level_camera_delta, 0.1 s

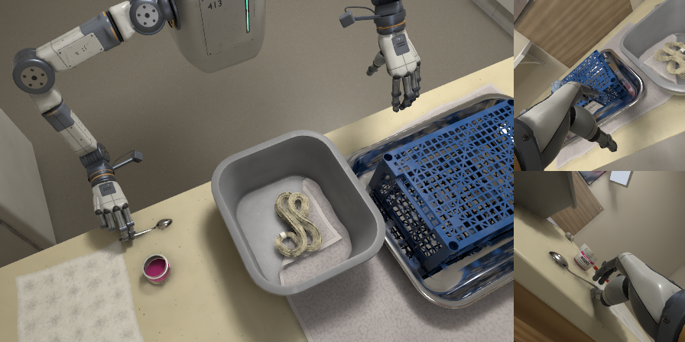R -334 973 369, 20 67 -72, 44 -71 -55, 13, tips 16 33 125, 24 60 125, 6 61 125, -10 40 66, -22 39 60. L 292 756 646, 0 100 0, -43 0 90, 96, tips 15 12 123, 21 -106 124, 4 -106 125, -13 -107 122, -28 -104 102. Camera 997, -1 87 49, 100 1 0

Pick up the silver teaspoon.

R501502497500500500505t501495501i500500500m500500501r500500501l500500500 L500500500
